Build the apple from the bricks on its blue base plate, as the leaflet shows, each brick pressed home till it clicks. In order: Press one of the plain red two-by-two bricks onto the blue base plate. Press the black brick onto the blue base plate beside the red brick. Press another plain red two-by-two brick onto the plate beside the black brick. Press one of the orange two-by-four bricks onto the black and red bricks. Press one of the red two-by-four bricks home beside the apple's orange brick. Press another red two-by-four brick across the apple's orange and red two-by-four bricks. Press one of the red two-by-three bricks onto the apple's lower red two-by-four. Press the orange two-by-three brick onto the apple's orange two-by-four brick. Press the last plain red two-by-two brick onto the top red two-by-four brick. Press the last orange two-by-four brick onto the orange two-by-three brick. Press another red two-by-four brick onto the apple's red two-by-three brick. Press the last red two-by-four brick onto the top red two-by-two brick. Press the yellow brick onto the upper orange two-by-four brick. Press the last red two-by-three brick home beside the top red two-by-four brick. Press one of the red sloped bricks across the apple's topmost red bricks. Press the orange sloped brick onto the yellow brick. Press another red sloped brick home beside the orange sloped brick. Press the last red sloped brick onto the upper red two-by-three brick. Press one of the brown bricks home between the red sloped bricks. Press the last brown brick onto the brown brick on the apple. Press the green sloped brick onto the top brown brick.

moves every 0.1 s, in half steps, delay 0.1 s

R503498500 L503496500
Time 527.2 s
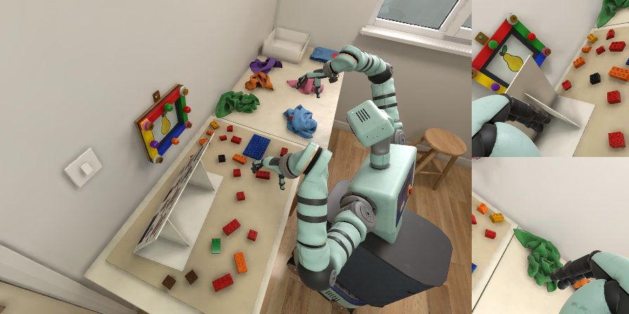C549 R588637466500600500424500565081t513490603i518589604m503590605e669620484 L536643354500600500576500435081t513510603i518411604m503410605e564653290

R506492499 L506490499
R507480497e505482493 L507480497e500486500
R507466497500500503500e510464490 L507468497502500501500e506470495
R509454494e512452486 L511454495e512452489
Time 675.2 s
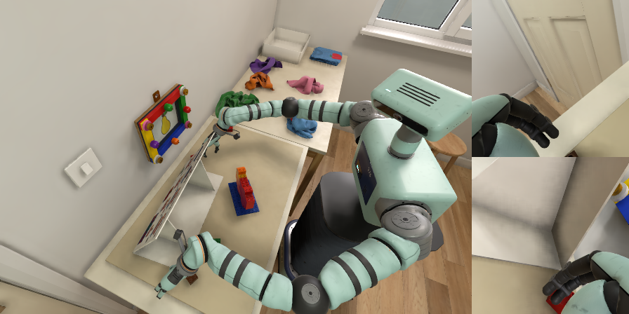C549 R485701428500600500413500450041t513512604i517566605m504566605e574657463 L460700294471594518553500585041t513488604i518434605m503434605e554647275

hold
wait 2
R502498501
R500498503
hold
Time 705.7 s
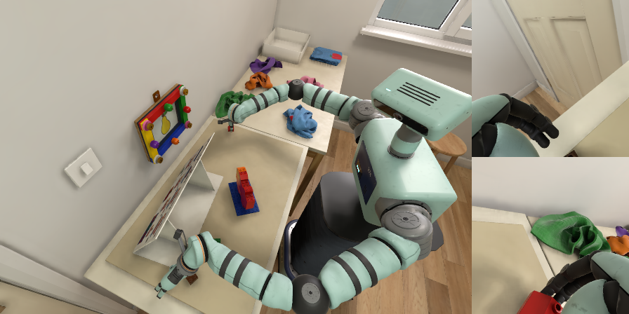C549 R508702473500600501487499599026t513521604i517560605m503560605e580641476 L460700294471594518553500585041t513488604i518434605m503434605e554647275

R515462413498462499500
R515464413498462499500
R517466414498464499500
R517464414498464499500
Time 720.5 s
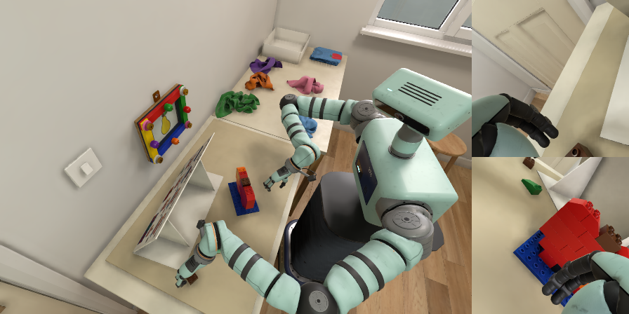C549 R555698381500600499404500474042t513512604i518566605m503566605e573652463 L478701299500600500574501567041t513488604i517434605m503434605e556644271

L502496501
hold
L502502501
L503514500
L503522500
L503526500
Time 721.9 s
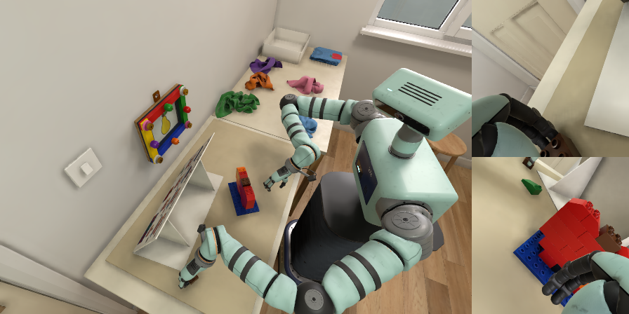C549 R555698381500600499404500474042t513512604i518566605m503566605e573652463 L478709299500600500574501567028t513482605i518441606m503441606e556649272

L522454535500506500500t502480494i500512497m500506498
L535450559501510498500i500513496m500506498
L543452574501512498500t501481494i499515496m500508498
L547452579500514500500
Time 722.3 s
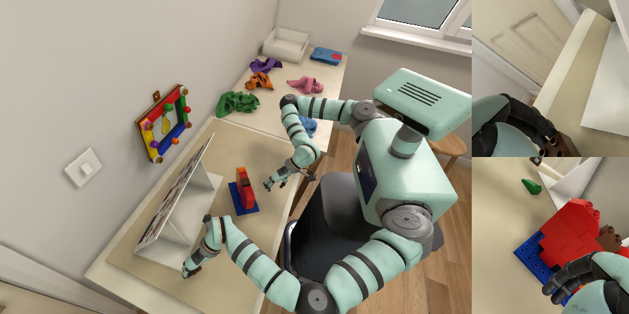C549 R555698381500600499404500474042t513512604i518566605m503566605e573652463 L482701306500600500577500564026t513479604i518440605m503439605e556644271

L547454582500514500500
L549456583500514500500
L549458583500514500500
L549462583501516498500
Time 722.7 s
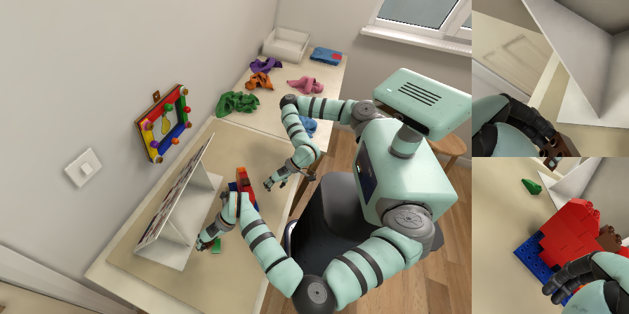C549 R555698381500600499404500474042t513512604i518566605m503566605e573652463 L492691324499600500583501555026t513479604i517441605m503440605e554640274

L549462583501516498500
L547462582498514499500
L547460582498514499500
L549460583501514498500
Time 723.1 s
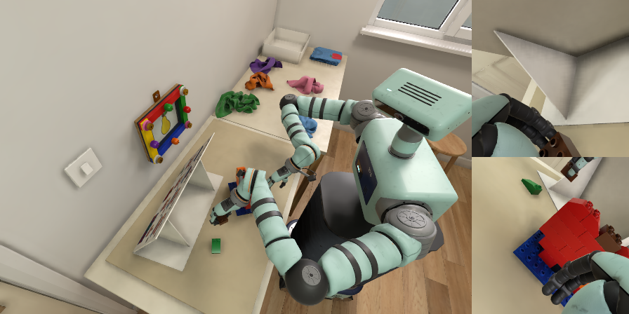C549 R555698381500600499404500474042t513512604i518566605m503566605e573652463 L501685340499600500589501546026t513479604i517441605m503440605e550635282

L548462581501514498500
L550466582500514500500
L549474583500514500500
L549486583501516498500
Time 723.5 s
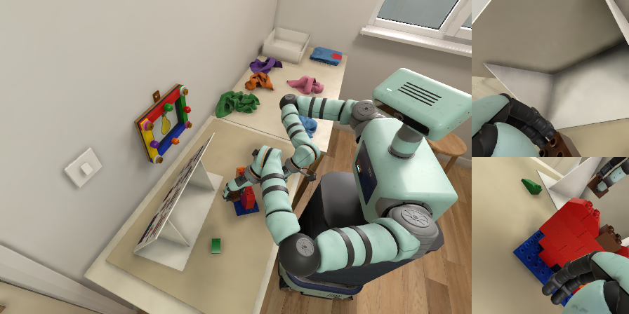C549 R555698381500600499404500474042t513512604i518566605m503566605e573652463 L513676360500600499594501535026t513479604i517441605m503440605e546629295

L544496573501514498500
L534500556502510501500
L521500532502506501500
L511498512
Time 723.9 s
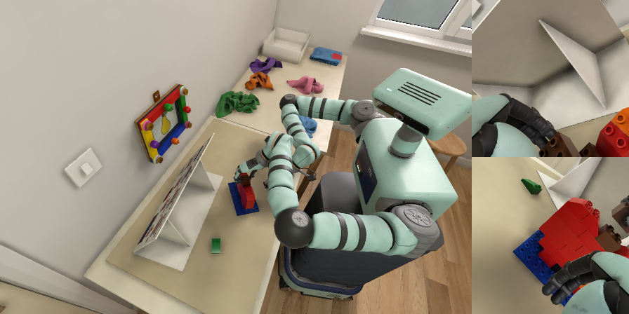C549 R555698382500600499404500474042t513512604i518566605m503566605e573652463 L522675377500600500597500526026t513479604i517441605m503440605e545626308

hold
hold
hold
hold
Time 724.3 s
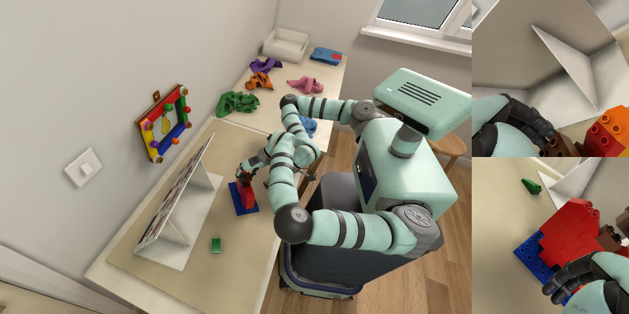C549 R555698382500600499404500474042t513512604i518566605m503566605e573652463 L523675378500600500597500525026t513479604i517441605m503440605e545626309

L502498497
L501498496
hold
hold
L503496500
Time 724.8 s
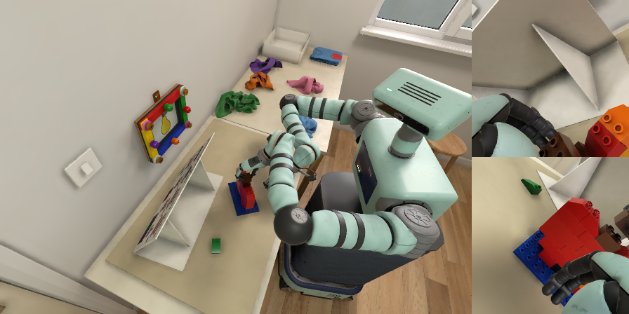C549 R555698382500600499404500474042t513512604i518566605m503566605e573652463 L523675378500600500597500525026t513479604i517441605m503440605e545626309

hold
L503500500
L502508501497502500500
L502510501
L500508500
L501508498499500502500
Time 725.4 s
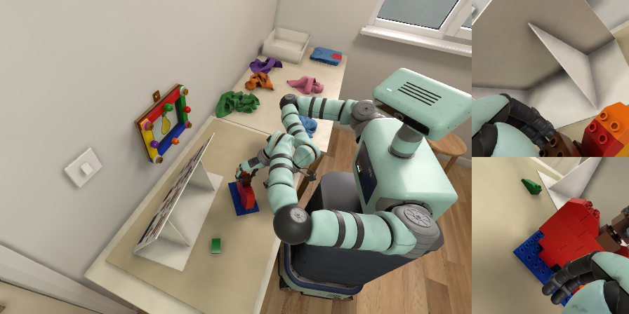C549 R555698382500600499404500474042t513512604i518566605m503566605e573652463 L523677378500600499597501524026t513479604i517441605m503440605e545627310

L503506500
L503504500
L503506500
L503506500
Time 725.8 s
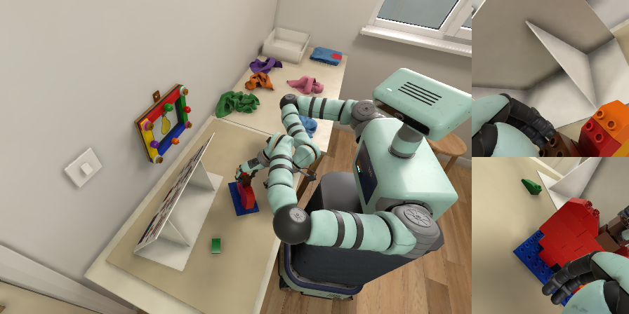C549 R555698382500600499404500474042t513512604i518566605m503566605e573652463 L523678378499600498597502524026t513479604i517441605m503440605e545628310

hold
hold
L503512500t501474491i500518495m501510497
L503518500t501472490i500519494
L503518500
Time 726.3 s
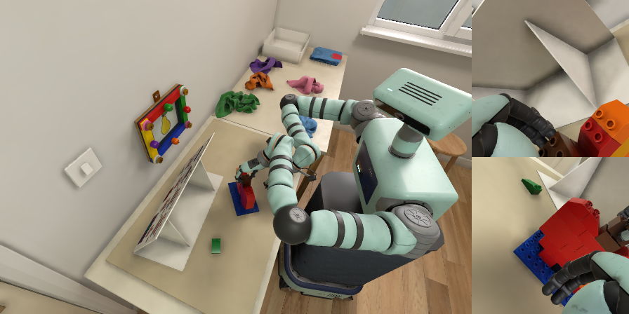C549 R555698382500600499404500474042t513512604i518566605m503566605e573652463 L523679378499600498597502524026t513479604i517441605m503441605e545629310

L503520500
L501520498t504472489
hold
hold
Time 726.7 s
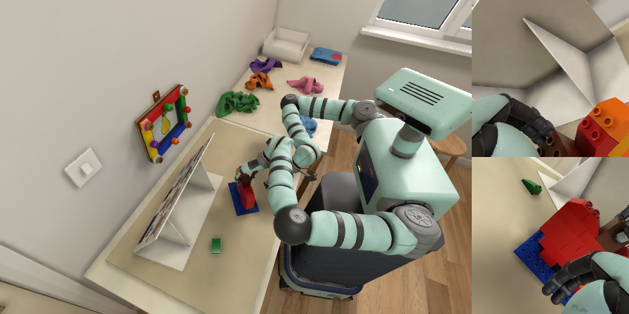C549 R555698382500600499404500474042t513512604i518566605m503566605e573652463 L523680378498600499597502524025t512479604i517441605m504441604e545630310

L503508500t502478493i500514496m500507498
L503504500t501492498i500505499m500503499
L503502500t500501500i500499500m500499500
L503500500t500501500m500499500
L503498500t500502500i500498500m500498500
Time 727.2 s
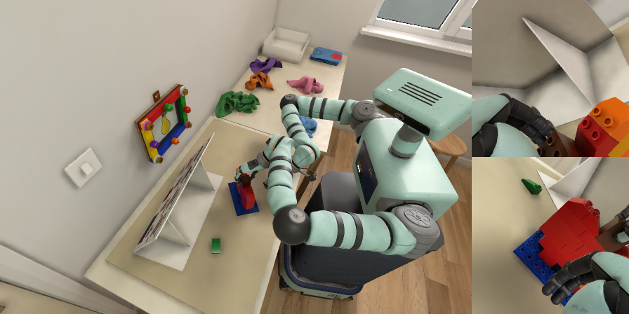C549 R555698382500600499404500474042t513512604i518566605m503566605e573652463 L523680378499600498597502524028t512480604i518440605m504440604e545629310

L504490498t500502500i500498500m500498500e500508497
L504470498t500506500i500495500m500495500
L502454497i500495500
L494452484500502500500i500497500
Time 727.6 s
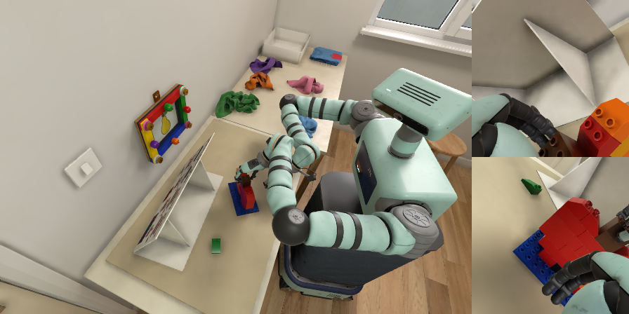C549 R555698382500600499404500474042t513512604i518566605m503566605e572652463 L523678378499600498597501524033t512483604i518437605m504437605e545629310

L485464465500504500500
L474488440501506498500
L463512420501508498500m500500501
L460530415500510500500t501500501
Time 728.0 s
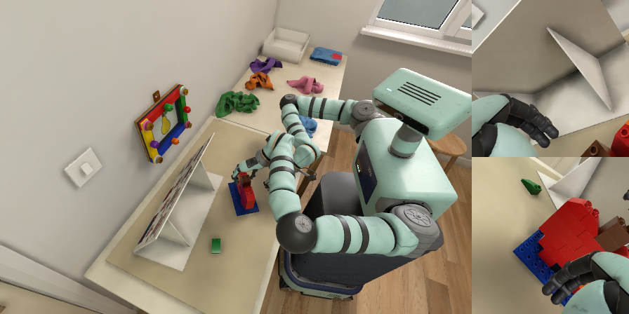C549 R555698382500600499404500474042t513512604i518566605m503566605e572652463 L520671373499600499598501522040t512487604i518434605m504434605e545626301

L461542416500510500500e520562419
L463552420500508500500
L465556424500508500500
L466558427500508500500
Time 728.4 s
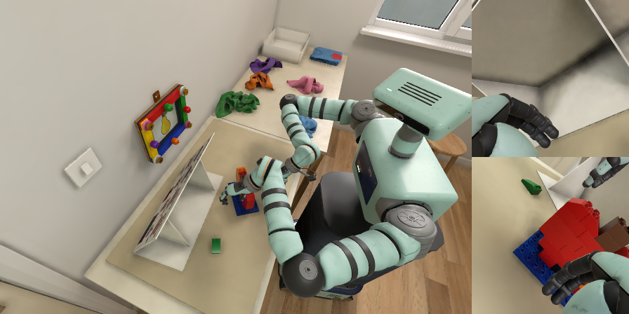C549 R555698381500600499404500474042t513512604i518566605m503566605e573652463 L510680352500600499599500514041t513488605i518434605m504434606e550637282

L466556427502508501500
L466556427502508501500
L466552430500508500500
L474542443500506500500
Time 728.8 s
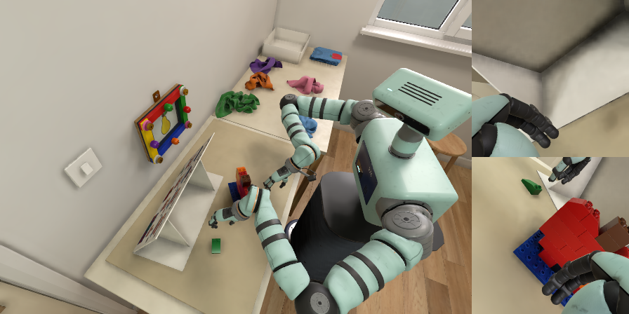C549 R555698381500600499404500474042t513512604i518566605m503566605e573652463 L502694336500600500600500508041t513487605i518434605m504434606e557646269

L483530461
L494514481499502502500
hold
L502496501500500500500
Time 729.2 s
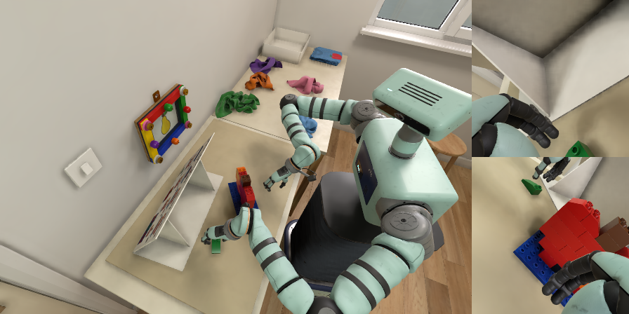C549 R555698381500600499404500474042t513512604i518566605m503566605e573652463 L497701326500600500600500504041t513487605i518434605m504434606e561649264

hold
R500496503 L503498502
R495486511 L502508504
R485474524500498500500 L501520506
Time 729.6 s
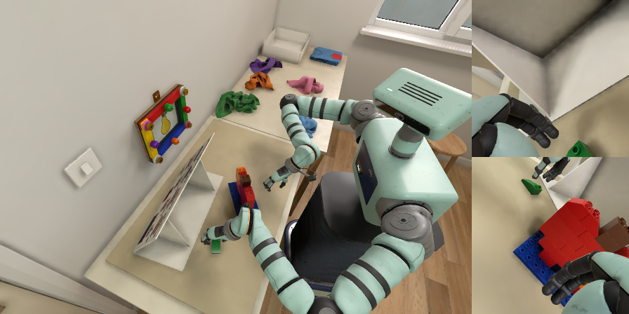C549 R555698382500600499404500474042t513512604i518566605m503566605e573652463 L497701326500600500600500504041t513487605i518434605m504434606e561649264

R473462538 L502524504
R467452547500498500500 L502526501
R464452551500496500500 L502520501
R465456549 L503512502t500497500i500502501m500503500
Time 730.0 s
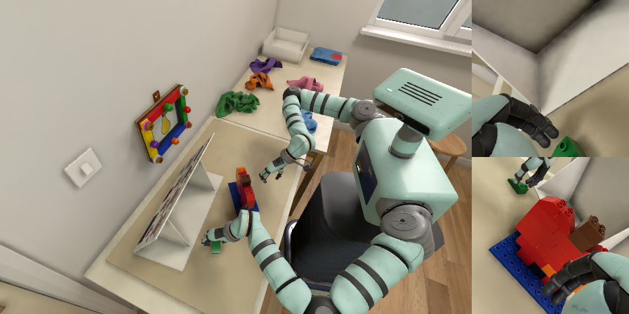C549 R550692388500600499404500473042t513512604i518566605m503566605e577645471 L497706327500600500600500504041t513487605i518434605m504434606e561652265

R472464539502498501500 L502506501t500491500i500508501m500509500
R480476528502498501500 Lt500488500i500512500m500512500
R491488513 Lt500494499i500504499m500503499
L504492501t501487497i500507498m500504498
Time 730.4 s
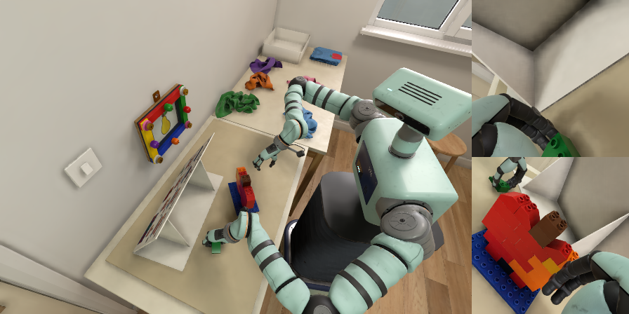C549 R543683398500600500405500470042t513512604i518566605m503566605e582639478 L497709327500600500600500504029t513482605i518440606m504441606e561653266

L508472506500504500500t502478493i500511496m500506497
L512450514500510500500t502478493i499513496
L523432526500520500500t501478493i499514496m500509497
L534420541500530500500
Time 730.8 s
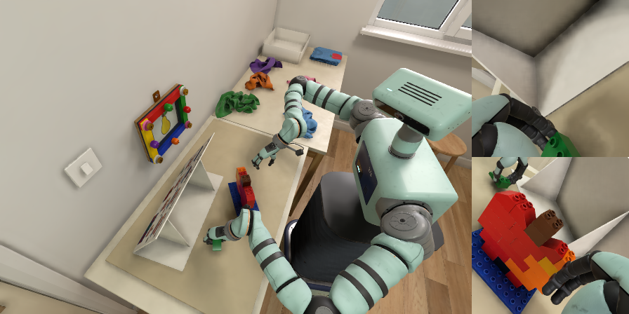C549 R542683398500600500405500470042t513512604i518566605m503566605e582639478 L498704328500600500600500501026t513479604i518441605m503440605e561651265

L540414548500534500500
L541414549500536500500e492456501
L541416549500536500500
R502496501 L541418549501536498500
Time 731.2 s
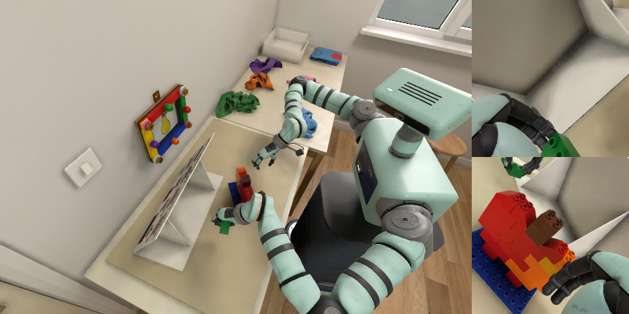C549 R542683398500600500405500470042t513512604i518566605m503566605e582639478 L506686338500600500597500476026t513479604i517441605m503441605e560642264

L541418549501536498500
L541420549500536500500
L541422549500536500500
L540424548501536498500
